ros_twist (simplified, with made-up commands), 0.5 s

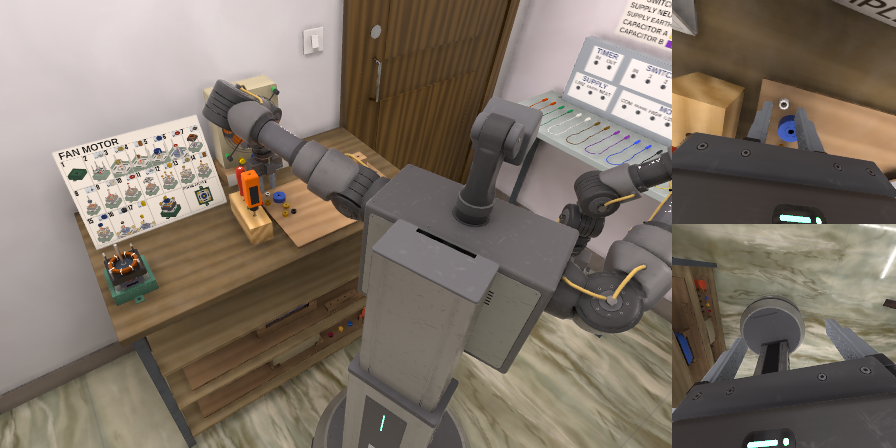R 342 -180 914, 0 0 -100, 0 -100 0, 110. L 226 715 871, 0 0 -100, 96 -29 0, 33. Base. Camera -587 -133 1762, 61 42 -67, 58 -81 2

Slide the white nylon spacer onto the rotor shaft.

right_twist: {linear: {x: 0.000, y: 0.000, z: 0.000}, angular: {x: 0.00, y: 0.00, z: 0.00}}
right_gripper: {position: 0.110}
left_twist: {linear: {x: 0.000, y: 0.002, z: -0.037}, angular: {x: 0.00, y: 0.00, z: 0.00}}
left_gripper: {position: 0.033}
cmd_vel: {linear: {x: 0.000, y: 0.000}, angular: {z: 0.000}}
